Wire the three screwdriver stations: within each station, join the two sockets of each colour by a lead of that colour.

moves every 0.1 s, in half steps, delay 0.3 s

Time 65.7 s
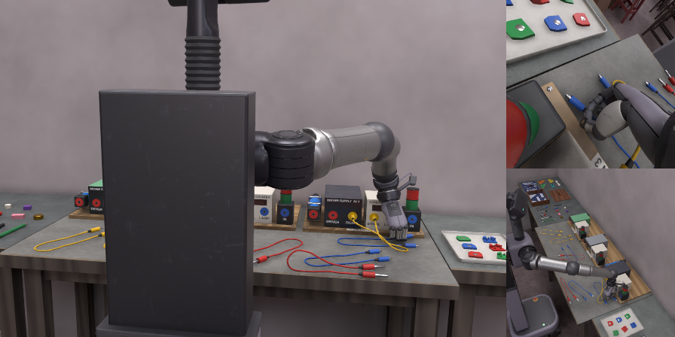C511 R608615600514590541513539409000t515533590i516542589m505537557r492535550e573537540

R499514503503500501500t500495501i499508502m500499503r500499503
R497516504t500490501i498514502m500498504r500499505
Rt500488502i498515503m500499503
Rt500492500i497517504m500500502
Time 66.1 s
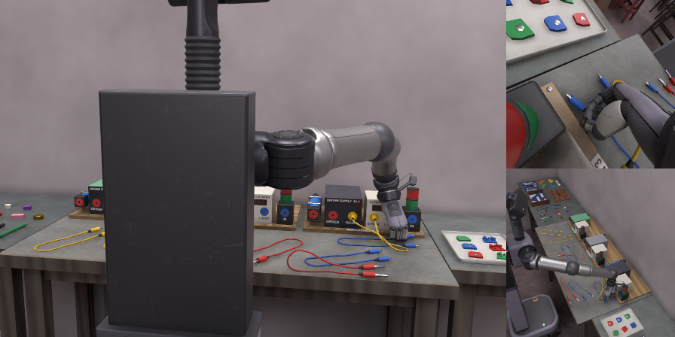C511 R608615600514590541513539409000t515533589i516542589m505537557r492535551e573537540

Rt500497500i497518505
Ri497519506m500501501
R499516494i496520506m500501501
R499514494i496521506m500501501
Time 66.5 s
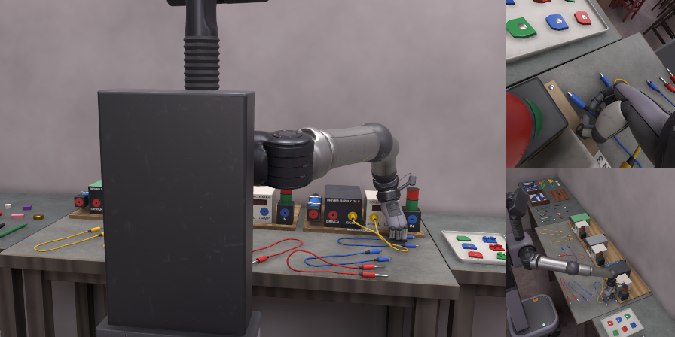C511 R608615601514590542513540409006t515522590i516547587m505535561r492534555e573538540

R501510493i496521506
R501500493i496521506
R501488493i496519505
R502474495
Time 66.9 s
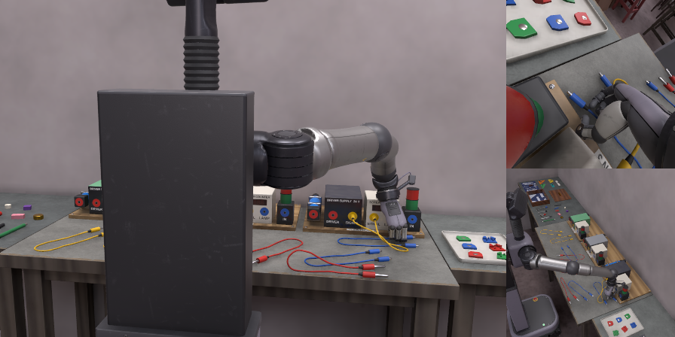C511 R608614601514590541513540409009t515522590i515552589m505536562r492534555e572538541

R501462497i498510502
R499458498i499503501
R497462499i501490498
R497474499i502486497
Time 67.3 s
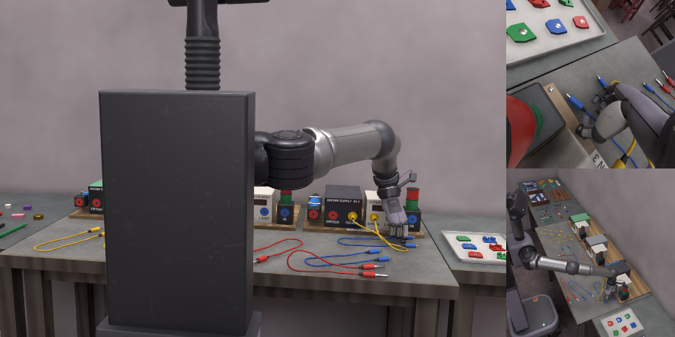C511 R608612600514590541512539409018t515522590i512570594m505537562r492534555e573536540

R497486499i502488497
R497492499
hold
Ri500499500
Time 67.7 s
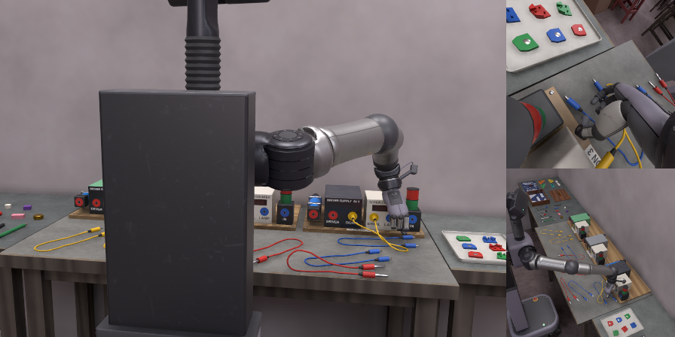C511 R608606600514590542512540409014t515522590i514561593m505537562r492534555e574533538

R499498498
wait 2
R502512499493496499500i500499500
R504528500486492498500t500503499i501496498m500500499r500500499
R505542502484490499500t500503500i500497500m500500501r500500501
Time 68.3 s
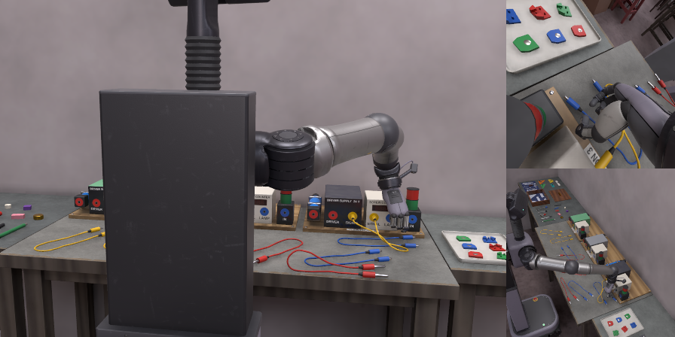C511 R608606600514590542512540409011t515522590i514557592m505537562r492534555e575532538

R504546503484492499500t500504499i501496499m500500499r500500499
R503536501490494498500t500501501i500500501m500500501r500500501
R500524500t500502499i500497499m500500499r500500499
R499510498t500499501i500501501m500500501r500500501
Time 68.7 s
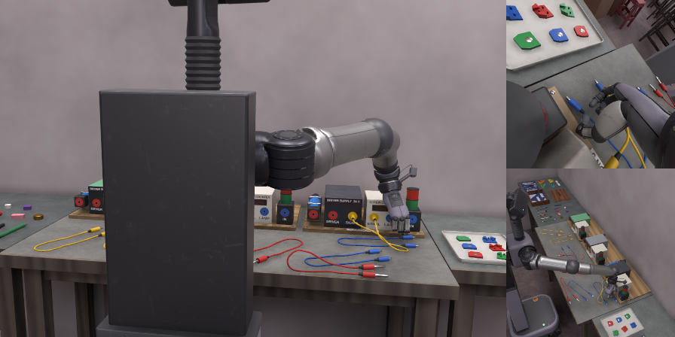C511 R609610600513592537516535407008t515524590i515554591m505537562r492534555e572537541

hold
hold
Ri499502501
hold
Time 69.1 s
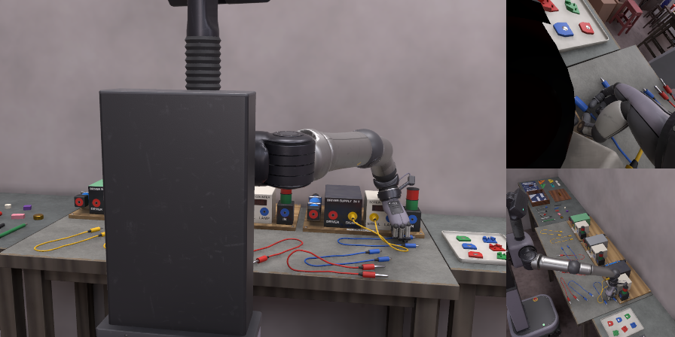C511 R610614600512594533518530406005t515526590i515552591m505536562r492534555e568542545

hold
R497504499t500505500i500496501
hold
Ri501496500
R498504501t500503500i501495500
Rt500502500i501495500
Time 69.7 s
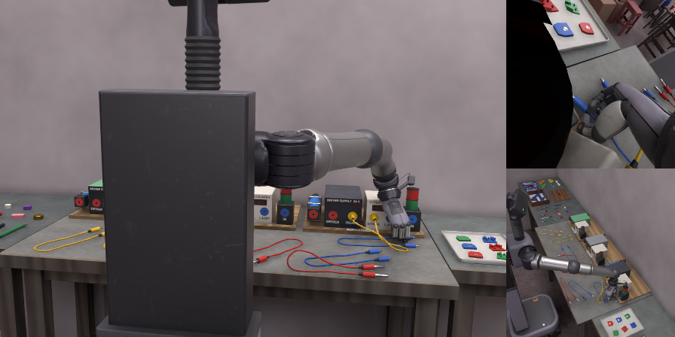C511 R610615600513594533518530406006t515526591i515552591m505536562r492534556e568542545

Rt500503499i500496500
Rt500501500
Rt500503498i500497498m500500499r500500499
Rt501508495i501493495m500500497r500500497
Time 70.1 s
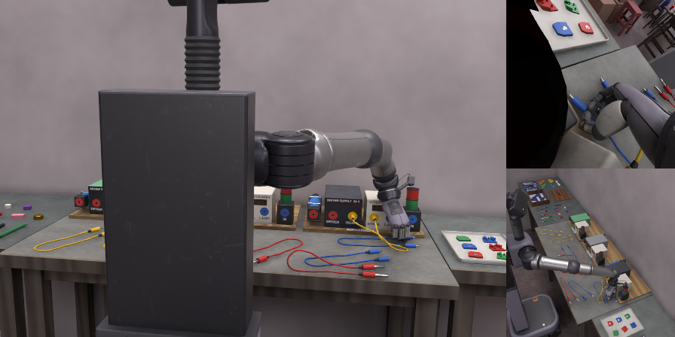C511 R609615600513594533518530406000t515530591i516546592m505536562r492534556e568542545

Rt502512493i502490493
Rm500500497
Rt502513493i503489493m500500497r500500498
Ri502489493r500500498
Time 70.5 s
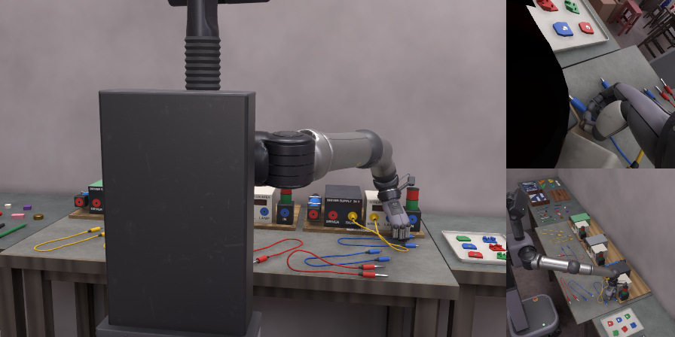C511 R610615600513594533518530406000t514531591i516545591m505536561r492534555e568542545

Rm500500497r500500498
hold
Rm500500497r500500498
hold
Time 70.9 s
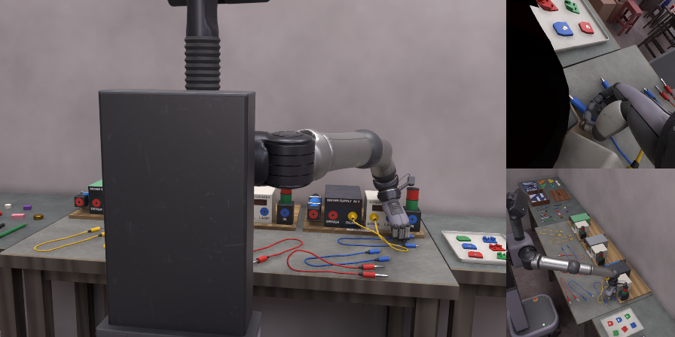C511 R610615600513594533518530406000t514531591i516545591m506537558r492534552e568542545

hold
Ri502489493m500501498r500501498
hold
R500498500500500500500
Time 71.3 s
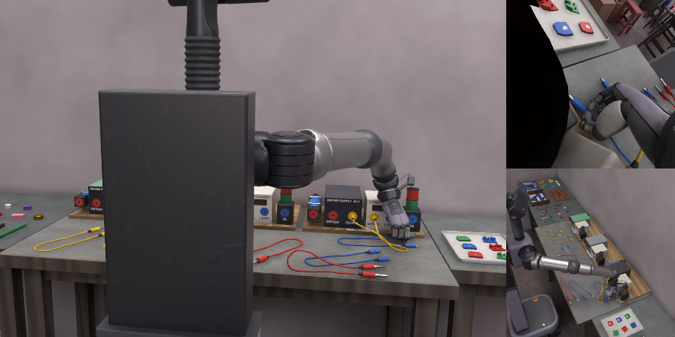C511 R609615600513594533518530406000t514531591i516545591m506537555r492534550e568542545

hold
Rr500501499
hold
hold
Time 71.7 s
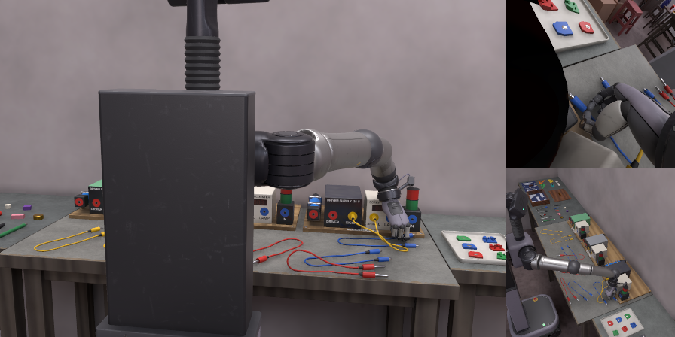C511 R609615600512594533518530406000t515531591i516544591m506538553r492535548e568543545

hold
hold
hold
hold
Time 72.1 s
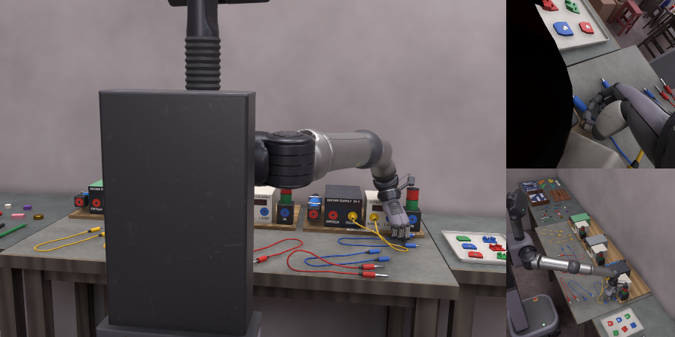C511 R610615600512594532518530406000t515531591i516544591m506538553r492536547e568543545

Rt501511493i501491494m500500501
R497500499t500503497i500499498m500499504r500499503
Rt500495499i499508500m500499507r500498507
Rt500491500i498512500m500501506r500499506
R497500499t500490501i498513501m500500505r500499505
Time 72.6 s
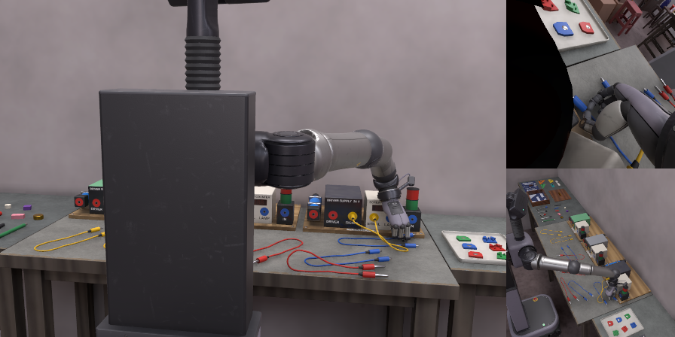C511 R610615600512594532518530406000t515531591i517544591m506538553r492536547e568543545

Rt500494501i498512502m500500504r500500503
Ri498509501
Ri498507501
Ri498506501
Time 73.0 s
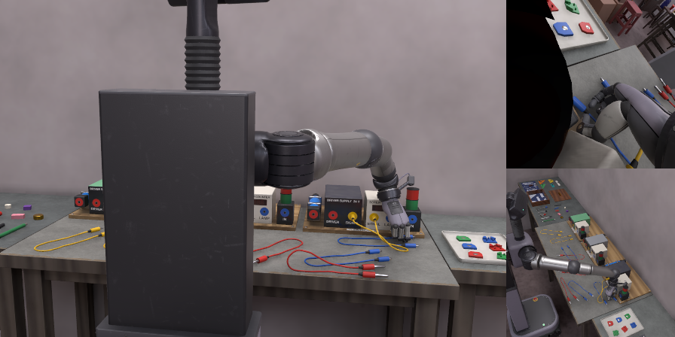C511 R609615600513594533518530406009t515524590i515553590m506537560r492534554e568542545

Rt500499500i498505502
Ri498504502
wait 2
Ri499503502
Ri499502502
hold
Rt500501500
Ri499502502
Rt500504500i500497501
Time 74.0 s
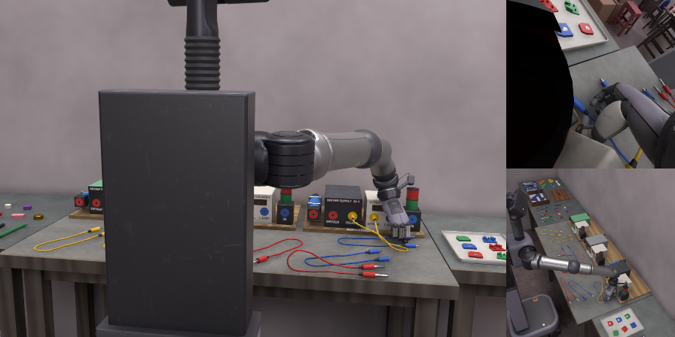C511 R609614600513594532518530406012t514522590i514557592m506537563r492534556e568543545

R498508501t500504500i500495500
R498510501i501495500
Rt500502500i501495500
Rt500502500i501495500
Ri500495500
Rt500502500i500495500
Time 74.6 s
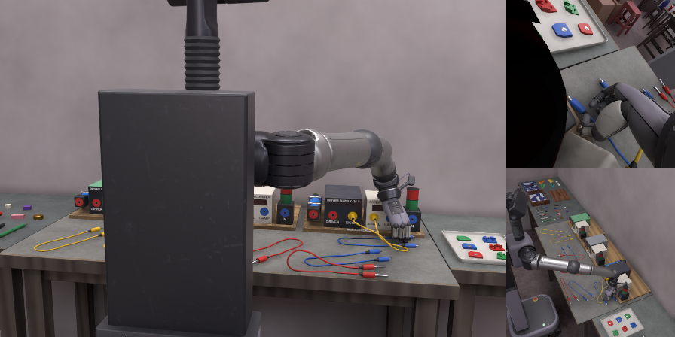C511 R610614600513594532518529406007t515526590i515554592m506537563r492534556e568543545

Rt500502500i500495500
Rt500503500i501496500
Rt500504500i501496500
Rt500500499i500501500
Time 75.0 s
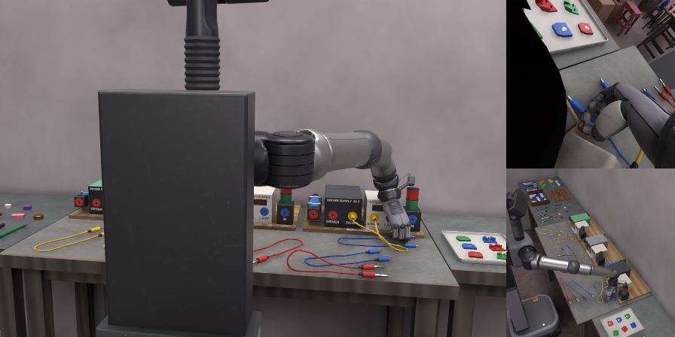C511 R610615600513594532518530406002t515528591i515548591m506537563r492534556e568543545

Rt500503498i500498499m500500499r500500499
Rt500504497i500497498m500500497r500500497
Rt501506497i501495498
Rm500500497
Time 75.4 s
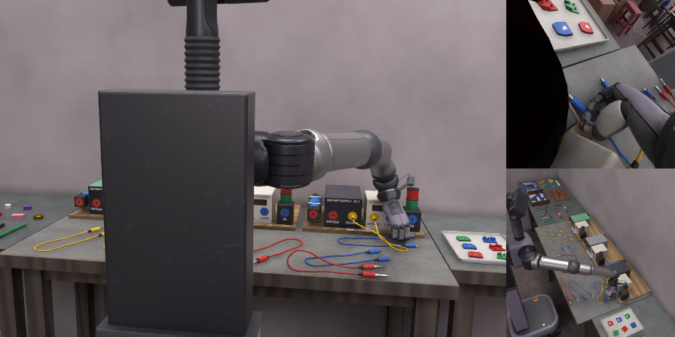C511 R609615600513594532518530406000t515530591i516544591m506537563r492534556e568543545

Rt501507497i501494497m500500497r500500498
Rt501508497r500500498
Rt501509496i501493496m500500497r500500498
hold
